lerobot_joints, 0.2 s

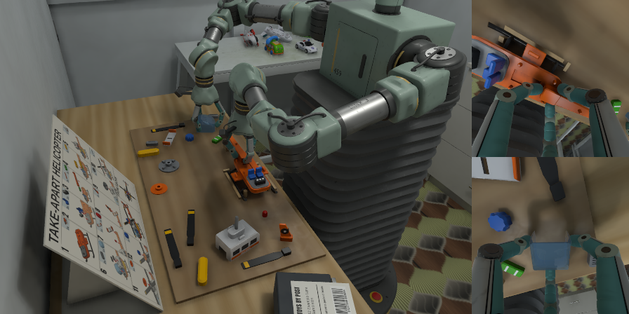R joints 87 62 -107 116 -126 86 -6, 414 -328 31, 0 0 -100, -80 -60 0, 64, tips 0 -40 146, 35 20 146, -34 20 146. L joints 75 7 -87 108 -144 117 29, 386 -51 69, 2 -1 -100, 85 -52 2, 29, tips 0 22 146, 19 -12 146, -20 -13 146. Torso joints 355. Base. Camera 733 745 686, -31 -75 -58, -93 37 2
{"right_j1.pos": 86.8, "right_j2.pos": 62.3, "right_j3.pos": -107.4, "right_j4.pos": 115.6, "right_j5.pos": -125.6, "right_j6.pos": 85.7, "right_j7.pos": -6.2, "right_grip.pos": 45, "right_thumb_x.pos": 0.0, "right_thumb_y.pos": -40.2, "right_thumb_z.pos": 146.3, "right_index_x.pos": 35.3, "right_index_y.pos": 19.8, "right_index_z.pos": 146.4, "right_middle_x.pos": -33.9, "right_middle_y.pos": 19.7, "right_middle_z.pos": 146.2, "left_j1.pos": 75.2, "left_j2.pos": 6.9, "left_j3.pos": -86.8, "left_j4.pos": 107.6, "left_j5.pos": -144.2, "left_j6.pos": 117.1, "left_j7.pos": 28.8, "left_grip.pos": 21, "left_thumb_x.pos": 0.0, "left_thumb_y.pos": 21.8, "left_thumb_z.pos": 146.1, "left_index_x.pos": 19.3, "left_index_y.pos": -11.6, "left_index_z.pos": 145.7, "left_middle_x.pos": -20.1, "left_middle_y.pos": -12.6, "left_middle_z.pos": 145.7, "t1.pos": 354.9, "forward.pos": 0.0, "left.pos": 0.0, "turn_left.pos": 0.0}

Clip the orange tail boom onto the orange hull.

{"right_j1.pos": 86.8, "right_j2.pos": 62.3, "right_j3.pos": -107.4, "right_j4.pos": 115.6, "right_j5.pos": -125.6, "right_j6.pos": 85.7, "right_j7.pos": -6.2, "right_grip.pos": 35, "right_thumb_x.pos": 0.0, "right_thumb_y.pos": -34.4, "right_thumb_z.pos": 145.1, "right_index_x.pos": 28.1, "right_index_y.pos": 14.2, "right_index_z.pos": 144.4, "right_middle_x.pos": -28.2, "right_middle_y.pos": 17.1, "right_middle_z.pos": 144.7, "left_j1.pos": 75.6, "left_j2.pos": 6.9, "left_j3.pos": -86.6, "left_j4.pos": 107.8, "left_j5.pos": -143.9, "left_j6.pos": 117.4, "left_j7.pos": 28.8, "left_grip.pos": 21, "left_thumb_x.pos": 0.0, "left_thumb_y.pos": 21.2, "left_thumb_z.pos": 145.9, "left_index_x.pos": 18.3, "left_index_y.pos": -11.6, "left_index_z.pos": 145.7, "left_middle_x.pos": -20.6, "left_middle_y.pos": -12.6, "left_middle_z.pos": 145.8, "t1.pos": 355.0, "forward.pos": 0.0, "left.pos": 0.1, "turn_left.pos": 0.0}
